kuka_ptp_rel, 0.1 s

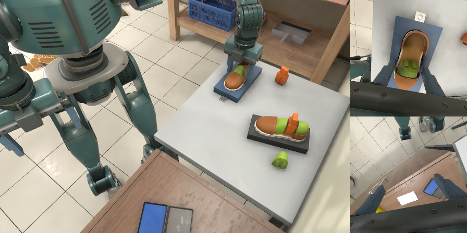R joints 96 48 -79 131 -77 99 -95, 318 -152 242, 0 0 -100, 0 100 0, 110. L joints 71 105 -99 127 77 -65 -45, 246 442 51, 0 0 -100, 93 36 0, 59. Torso joints 417. Base. Camera 715 -63 675, -54 28 -79, 52 85 -5

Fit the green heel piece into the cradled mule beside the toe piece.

L: PTP_REL {A1 0.69, A2 0.97, A3 2.06, A4 0.87, A5 1.62, A6 -2.30, A7 -0.60}
